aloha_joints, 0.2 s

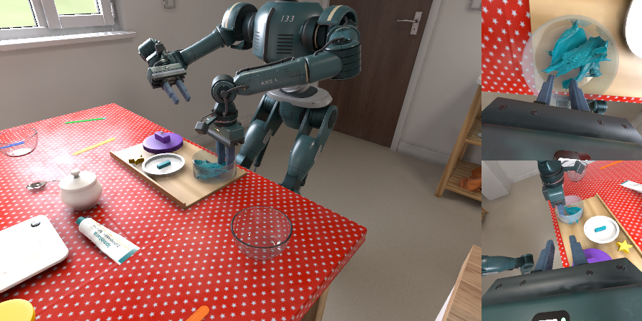R joints 55 34 -46 93 -84 68 -40, 518 -45 910, 10 82 -57, 99 -13 -1, 30. L joints 87 30 -100 75 90 -78 -145, 551 175 781, 0 0 -100, -17 -99 0, 30. Torso joints 295. Base. Camera 1056 683 1196, -65 -58 -50, -67 74 0
[1.517, 0.526, -1.751, 1.302, 1.579, -1.356, -2.528, 0.27, 0.955, 0.597, -0.800, 1.628, -1.467, 1.185, -0.707, 0.27, 0.295, 0.000, 0.000, 0.000]

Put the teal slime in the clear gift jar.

[1.523, 0.524, -1.747, 1.301, 1.583, -1.364, -2.529, 0.27, 0.955, 0.597, -0.800, 1.628, -1.467, 1.185, -0.707, 0.27, 0.295, 0.000, 0.000, 0.000]
